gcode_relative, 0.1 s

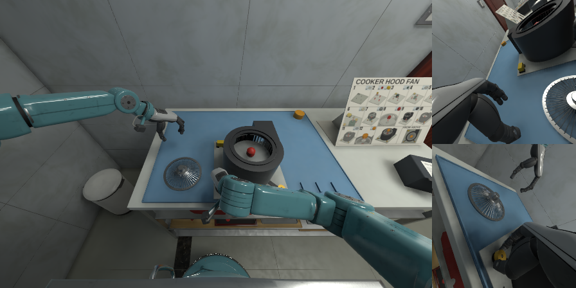R 382 -23 831, 6 -16 -99, 93 37 0, 9, tips 15 30 123, 17 62 125, 7 45 63. L 586 182 904, 0 0 -100, -63 78 0, 59, tips 15 -9 124, 24 -84 125, 7 -84 125. Base. Head 0 49. Camera 157 0 1333, 66 0 -75, 0 -100 0

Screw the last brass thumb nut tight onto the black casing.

T1 G91 G1 X0.0 Y-0.1 Z0.5 A0.0 B0.0 C0.0 S0.0
T1 M100 (thumb) -6.4 -12.6 5.0
T1 M100 (index) -0.8 11.5 5.0
T2 G91 G1 X-11.6 Y-4.2 Z2.4 A0.0 B0.0 C0.5 S44.8
T2 M100 (thumb) 0.0 -3.0 0.0
T2 M100 (index) 0.0 3.0 0.0
T2 M100 (middle) 0.0 3.6 0.0
